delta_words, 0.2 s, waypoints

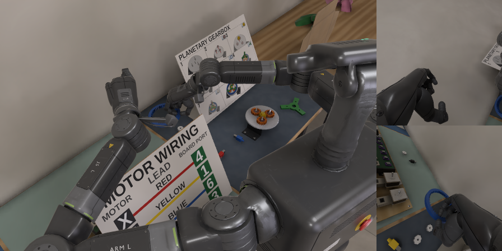R -38 846 873, 0 100 1, -98 0 18, 1, tips 17 34 106, 20 57 108, 6 45 63, -10 42 56, -22 42 50. L -178 615 724, -26 67 69, 10 73 -67, 29, tips 15 -16 107, 16 -77 107, 6 -43 74, -10 -40 66, -22 -39 59. Base. Camera 958, 0 72 70, 100 0 0

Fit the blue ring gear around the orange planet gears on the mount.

R right 48 up 33 away 2 tipnear 1 cw 3 close 1t501507496i501492495m500500500r499500501l500500500 L right 0 tipaway 0 open 1t500500500i500500500m500500500r500500499l500500500 B500500500
